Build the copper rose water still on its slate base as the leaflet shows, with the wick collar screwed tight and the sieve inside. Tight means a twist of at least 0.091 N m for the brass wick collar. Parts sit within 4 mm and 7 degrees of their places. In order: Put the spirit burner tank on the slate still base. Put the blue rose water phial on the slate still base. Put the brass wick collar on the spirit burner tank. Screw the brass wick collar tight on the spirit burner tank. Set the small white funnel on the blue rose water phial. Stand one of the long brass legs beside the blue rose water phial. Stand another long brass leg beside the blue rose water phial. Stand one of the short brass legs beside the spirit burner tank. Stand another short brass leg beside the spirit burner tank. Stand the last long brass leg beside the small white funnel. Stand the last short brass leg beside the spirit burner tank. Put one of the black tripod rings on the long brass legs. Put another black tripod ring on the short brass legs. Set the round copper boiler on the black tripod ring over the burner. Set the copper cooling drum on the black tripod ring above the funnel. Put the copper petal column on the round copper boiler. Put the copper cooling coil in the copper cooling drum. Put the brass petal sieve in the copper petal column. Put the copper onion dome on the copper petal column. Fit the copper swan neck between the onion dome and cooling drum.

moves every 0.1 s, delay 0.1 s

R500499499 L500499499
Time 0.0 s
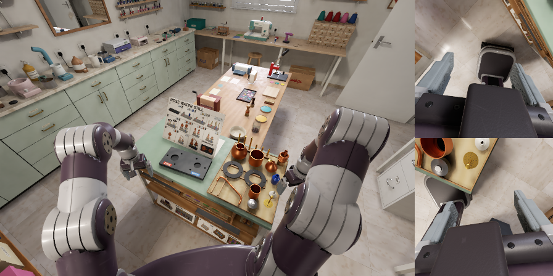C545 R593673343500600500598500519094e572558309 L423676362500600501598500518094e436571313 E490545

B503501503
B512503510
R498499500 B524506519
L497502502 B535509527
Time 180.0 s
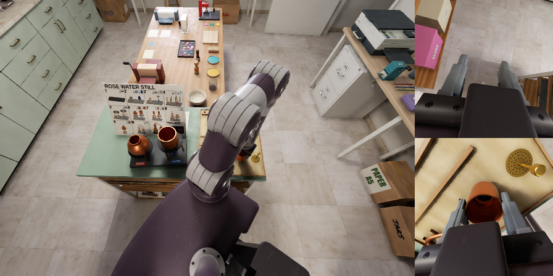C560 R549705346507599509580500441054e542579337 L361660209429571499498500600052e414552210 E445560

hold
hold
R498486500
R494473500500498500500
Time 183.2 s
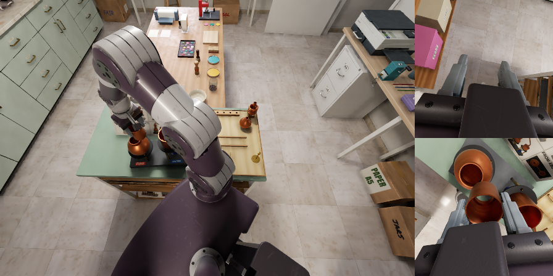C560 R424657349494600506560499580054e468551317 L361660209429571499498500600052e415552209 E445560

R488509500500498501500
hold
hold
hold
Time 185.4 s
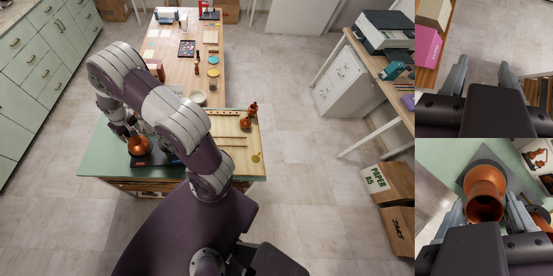C560 R417667349490599507557500582068e461558319 L361660209429571499498500600052e415552209 E445560

R521473507500505500500
R536479515500509500500
R547489520500512500500
R551499522500514499500
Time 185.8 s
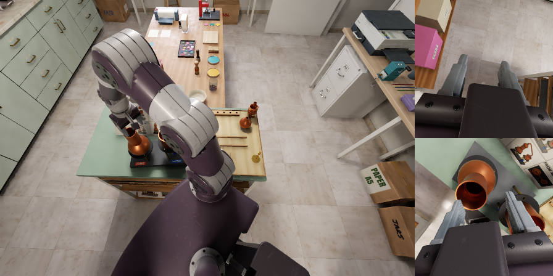C560 R427656354490599508564500577068e472549319 L361660209429571499498500600052e415552210 E445560

R551505522499515499500
R551507522500516499470
R552508522500517499500
R553508521500517499500
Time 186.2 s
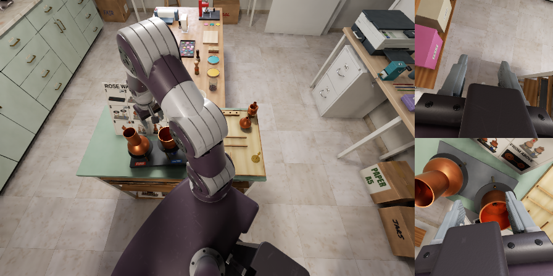C560 R446658362492599509578501563066e479548322 L361660209429571499498500600052e415552209 E445560

R552508521501517499500
R552508521501517499500
R552508522500517499500
R552508522500517499500
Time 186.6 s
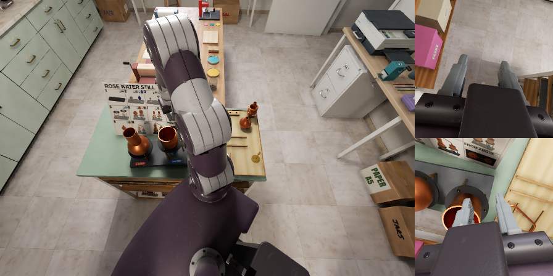C560 R467662372494599511591501541038e488549328 L361660209429571499498500600052e415552209 E445560

R552508522500518499500
R552508521500517499500
R552508521501516499500
R552508521501516499500
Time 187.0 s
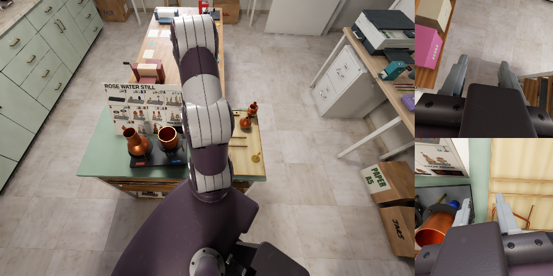C560 R489665382497599511598501517038e498552335 L361660209429571499498500600052e415552209 E445560

R552508521500515499500
R552508522500515499500
R551508522501514499500
R552508521501513499500
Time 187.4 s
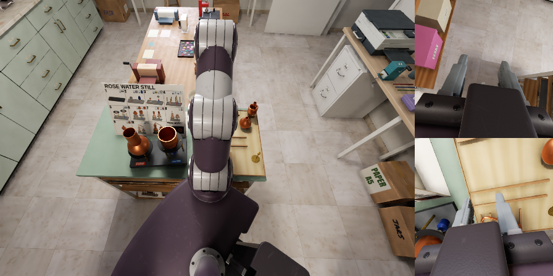C560 R511669392499599511600501495038e509557342 L361660209429571499498500600052e415552209 E445560

R552508521500512499500
R552508521500512499500
R551508521501511499500
R551508522501511499500
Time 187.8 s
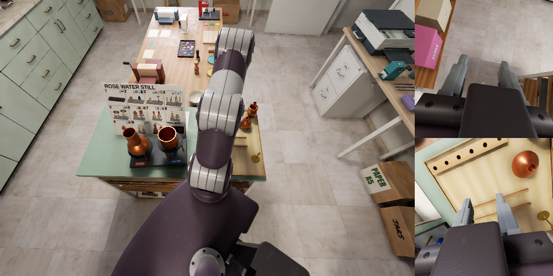C560 R533673401501599510597501477038e521565348 L361660209429571499498500600052e414552209 E445560

R552508522500510499500
R551508521500509499500
R550508521501508499500
R547508519501507499500
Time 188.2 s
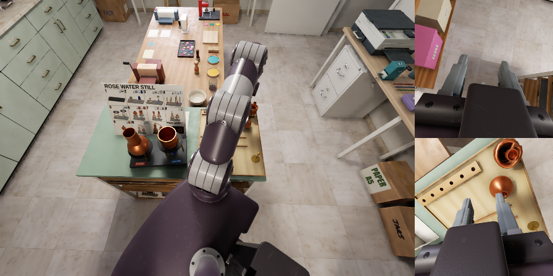C560 R555676411503600509593501463038e532578353 L361660209429571499498500600052e414552209 E445560

R537506515501506499500
R524503509
R512501504501502499500
hold
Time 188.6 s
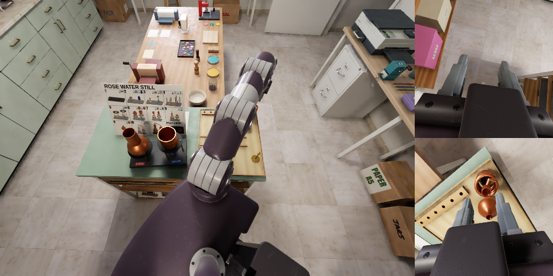C560 R570679417504599509590501455038e540591356 L360660208429571499498500600052e414552209 E445560

hold
hold
hold
hold
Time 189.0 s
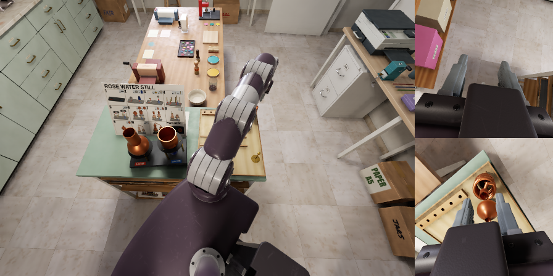C560 R571679418504599510589501455038e541592356 L361660209429571499498500600052e414552209 E445560

R499499499
hold
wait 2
R499508499
R498518498500500499500
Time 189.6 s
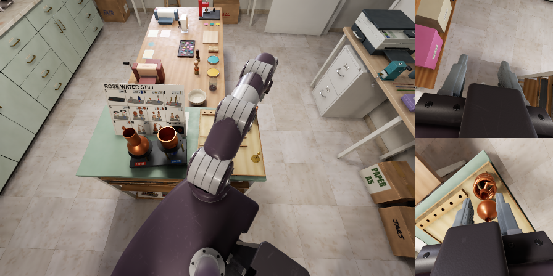C560 R571679418504599510589501455038e540592356 L361660208429571499498500600052e414552209 E445560

R499523498
R499523499
R500519499
R499513499
